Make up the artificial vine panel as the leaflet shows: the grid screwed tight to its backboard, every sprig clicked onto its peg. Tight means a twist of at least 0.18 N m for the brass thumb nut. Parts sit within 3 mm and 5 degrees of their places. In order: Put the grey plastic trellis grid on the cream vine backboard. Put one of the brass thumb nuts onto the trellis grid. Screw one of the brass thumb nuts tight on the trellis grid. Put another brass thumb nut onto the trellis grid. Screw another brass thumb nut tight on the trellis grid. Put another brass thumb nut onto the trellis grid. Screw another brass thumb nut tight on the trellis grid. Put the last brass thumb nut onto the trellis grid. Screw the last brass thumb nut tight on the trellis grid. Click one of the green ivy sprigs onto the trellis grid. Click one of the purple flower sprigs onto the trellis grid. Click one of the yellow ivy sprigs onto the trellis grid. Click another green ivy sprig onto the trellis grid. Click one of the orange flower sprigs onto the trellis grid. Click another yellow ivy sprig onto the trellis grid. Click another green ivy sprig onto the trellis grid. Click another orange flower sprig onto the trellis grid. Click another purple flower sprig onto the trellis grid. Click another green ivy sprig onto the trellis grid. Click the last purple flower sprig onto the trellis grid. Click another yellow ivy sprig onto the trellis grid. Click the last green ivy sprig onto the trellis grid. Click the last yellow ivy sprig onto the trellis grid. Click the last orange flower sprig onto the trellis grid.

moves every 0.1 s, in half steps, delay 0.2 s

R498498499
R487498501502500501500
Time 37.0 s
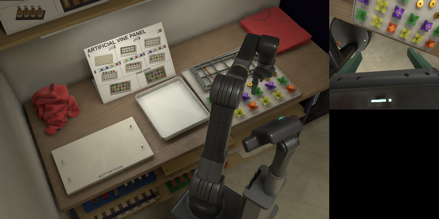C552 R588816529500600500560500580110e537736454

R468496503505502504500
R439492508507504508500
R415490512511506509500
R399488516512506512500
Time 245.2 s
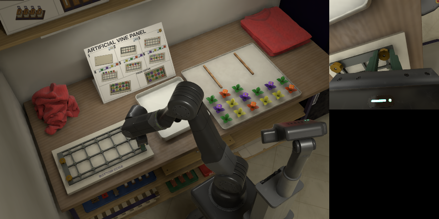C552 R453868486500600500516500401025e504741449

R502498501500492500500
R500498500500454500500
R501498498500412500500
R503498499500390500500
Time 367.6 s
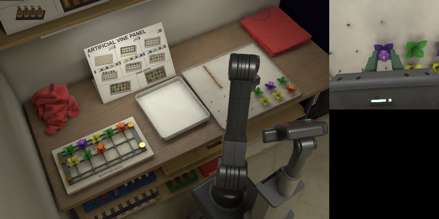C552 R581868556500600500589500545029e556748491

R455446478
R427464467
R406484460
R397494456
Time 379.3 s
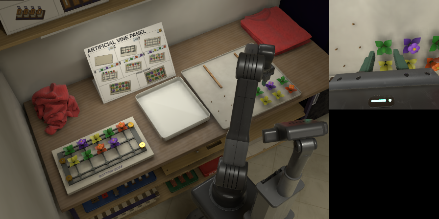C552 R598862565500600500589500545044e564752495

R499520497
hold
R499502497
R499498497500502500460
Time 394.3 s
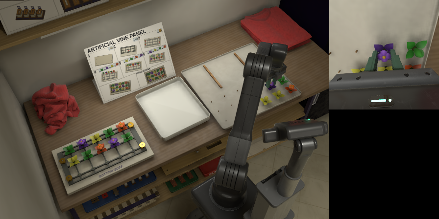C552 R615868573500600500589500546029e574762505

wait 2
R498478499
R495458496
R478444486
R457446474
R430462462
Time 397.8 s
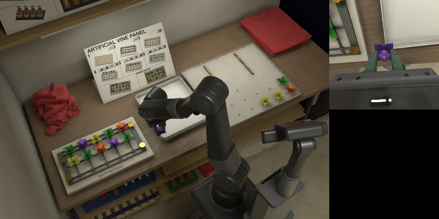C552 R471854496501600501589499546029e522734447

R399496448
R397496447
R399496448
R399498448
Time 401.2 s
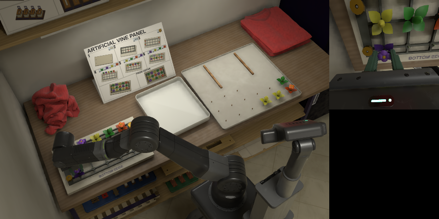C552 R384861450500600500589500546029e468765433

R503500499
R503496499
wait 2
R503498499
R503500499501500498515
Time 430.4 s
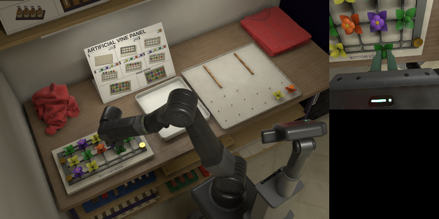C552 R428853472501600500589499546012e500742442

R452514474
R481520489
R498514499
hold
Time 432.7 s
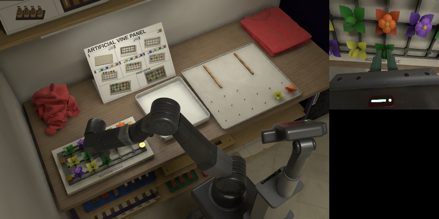C552 R414861466500600500580500560012e485750440

hold
hold
R503500499
R503502499500500500532
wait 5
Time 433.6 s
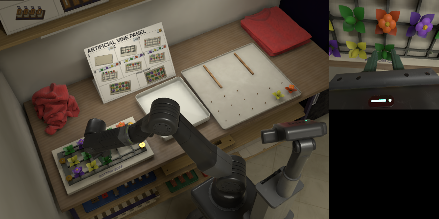C552 R414862465500600500580500560042e485750440

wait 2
R503480499
R504458500
R514438504
R527430512
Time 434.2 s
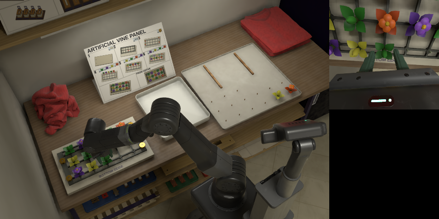C552 R414859465500600500580500560044e486750440

R556444526
R583468535500502500500
R597488542
R601498544500502500500
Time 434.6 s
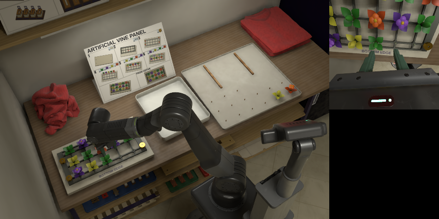C552 R422847469500600500580500560044e496744440

R603504544
R602506546500504500500
R602506546
R603504544
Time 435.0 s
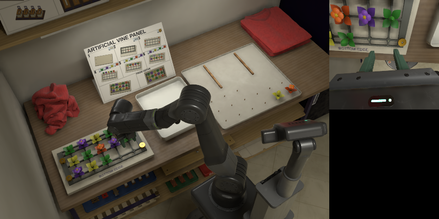C552 R443847479500600500581500558044e510737442

R601504544501502498500
R601504544
R602506546501502498500
R602506546
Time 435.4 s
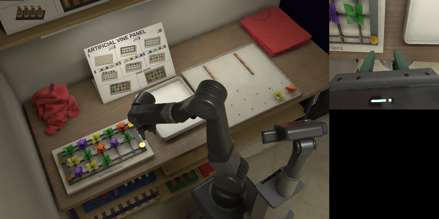C552 R465849488500600499582501557044e522734443

R602506546503504499500
R600506545
R601504544500502500500
R600504545500502500500
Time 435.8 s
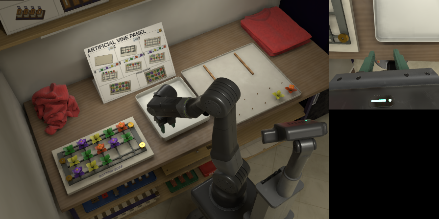C552 R484850497500600500583500555044e531732444

R602506546501502498500
R602506546501502498500
R602506546501502498500
R599506547501502498500
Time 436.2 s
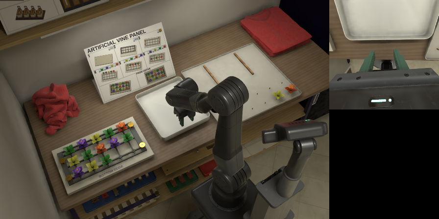C552 R508851507499600499584501554044e537731445

R599506547501502498500
R601504548502504496500
R602504546
R600506545501502498500
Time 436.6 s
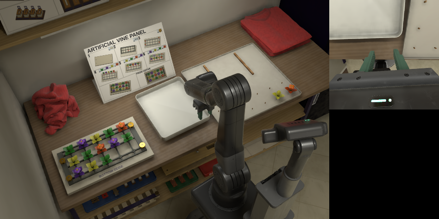C552 R530853517499600499585501553044e540731449

R601506548
R601506548501502498500
R601506548
R600506545501502498500
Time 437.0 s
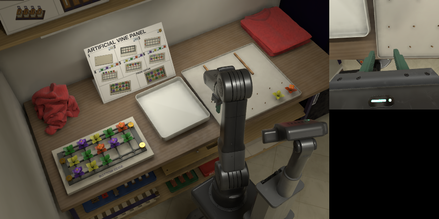C552 R551854527499600500586501551044e544733457

R602506546501504498500
R601504548
R601504548501502498500
R600506545501502498500
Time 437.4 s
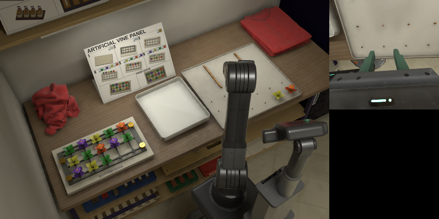C552 R573855537499600500587501549044e550736468

R600506545
R600506545501502498500
R600506545501504498500
R597504544
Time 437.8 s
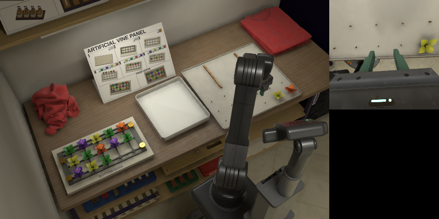C552 R595857547499600500588501548044e559741479

R591504541
R585504536501502498500
R563504526
R539500515
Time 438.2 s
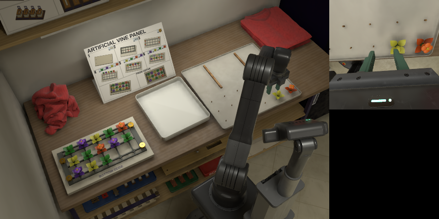C552 R615858556500600500588501547044e570749490

R517498506
hold
R498500499
hold
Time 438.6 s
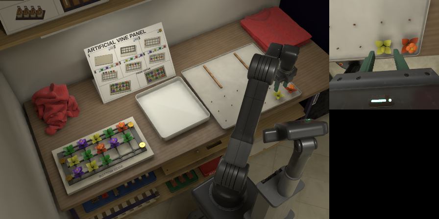C552 R623858559500600500589500546044e576754494

hold
hold
R497498497
R495498496
hold
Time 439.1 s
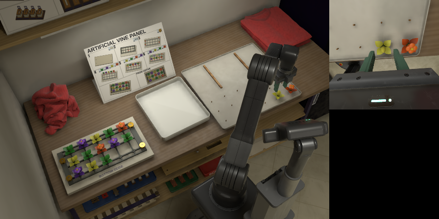C552 R623859559500600500589500546044e576754494

hold
hold
R502512496
R502526496500502500500
R500534496
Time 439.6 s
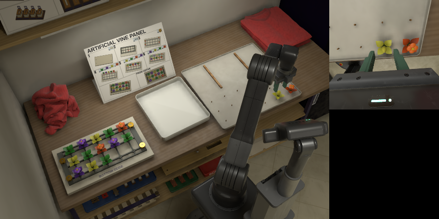C552 R622859559500600500589500546044e575753494

R500532496
R500528496
R499520497
R499510497
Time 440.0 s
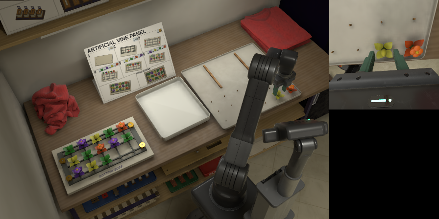C552 R623866559500600500589500545044e577756496

hold
hold
R498498499502500501460
R498500499502500501460
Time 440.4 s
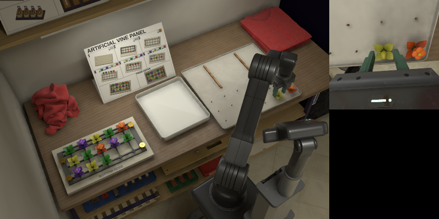C552 R623868558500600500589500545044e577757497

R499500497500500500460
R501498498500500500460
hold
R498498499
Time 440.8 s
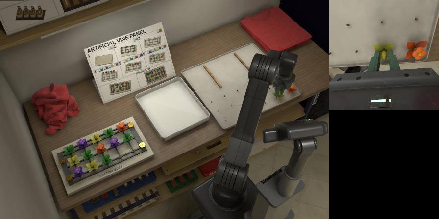C552 R623868558500600500589500545012e577757497

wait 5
R499478497
R495458496
R477444487
R454446479
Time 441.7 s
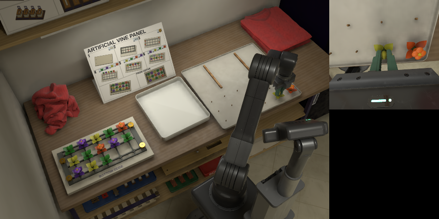C552 R623867558500600500589500545012e577756496

R427464467
R405484457
R396494453
R394496452
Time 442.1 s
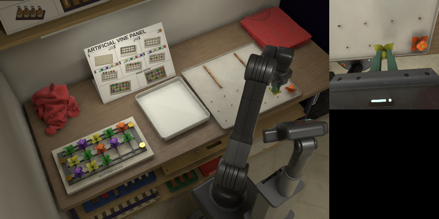C552 R614857555500600501589500545012e570748489

R396496453
R396496453
R394496452
R394496452
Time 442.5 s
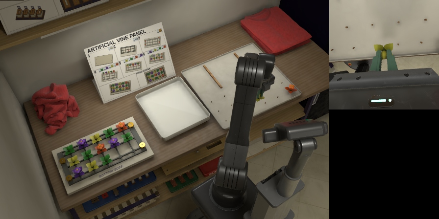C552 R592856545500600501589499545012e559741478

R394496452
R396496453
R396496453
R396496453
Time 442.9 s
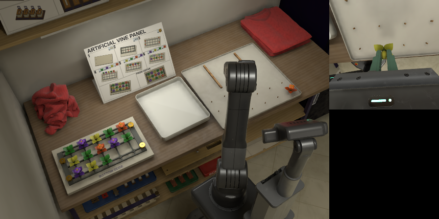C552 R572855536500600501589499545012e549736467

R394496452
R393496454
R395496455
R395496455
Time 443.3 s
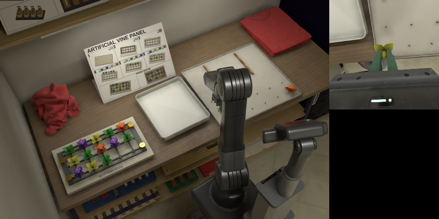C552 R547855525500600501589499545012e543733457

R395498455
R393496454
R393496454
R395496455
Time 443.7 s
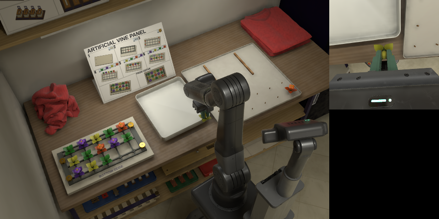C552 R524854515501600501589499545012e539732450

R395498455
R395498455
R393496456
R393496456
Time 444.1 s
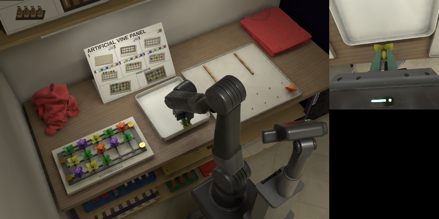C552 R502854505501600501589499545012e535731446

R393498454
R395498455
R394496457
R393496456
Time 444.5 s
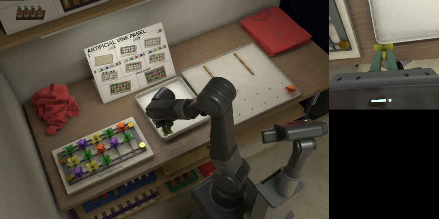C552 R480853495501600501589499545012e527733445

R393496456
R393496456
R395496455
R397498456
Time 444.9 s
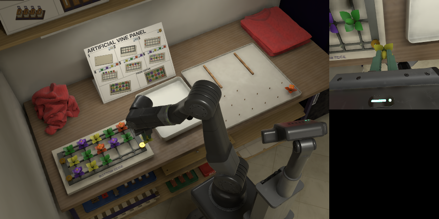C552 R457853486500600501589499545012e516735444

R404500459
R417506465
R448514479
R480520491
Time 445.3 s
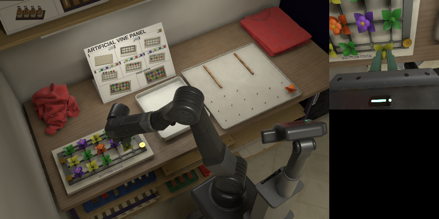C552 R435852476500600501589499545012e503740443

R498514499
hold
hold
hold
